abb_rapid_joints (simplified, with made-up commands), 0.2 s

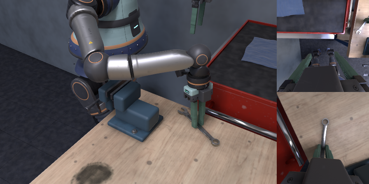R joints 68 46 -64 84 -116 93 -114, 537 -315 14, 15 -10 -98, -56 -83 -1, 15. L joints 109 8 -84 82 -72 100 -103, 411 -13 206, 0 0 -100, 0 -100 0, 80. Torso joints 354. Camera 656 -945 597, -38 71 -60, 88 47 0
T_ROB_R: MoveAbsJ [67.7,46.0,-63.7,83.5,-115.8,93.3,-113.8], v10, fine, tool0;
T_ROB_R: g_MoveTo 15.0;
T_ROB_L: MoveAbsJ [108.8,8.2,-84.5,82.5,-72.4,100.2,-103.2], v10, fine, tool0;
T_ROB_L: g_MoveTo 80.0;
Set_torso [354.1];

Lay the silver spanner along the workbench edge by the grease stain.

T_ROB_R: MoveAbsJ [68.6,46.1,-63.5,83.8,-115.3,94.4,-113.7], v50, fine, tool0;
T_ROB_R: g_MoveTo 0.0;
T_ROB_L: MoveAbsJ [108.8,8.3,-84.5,82.6,-72.4,100.2,-103.1], v10, fine, tool0;
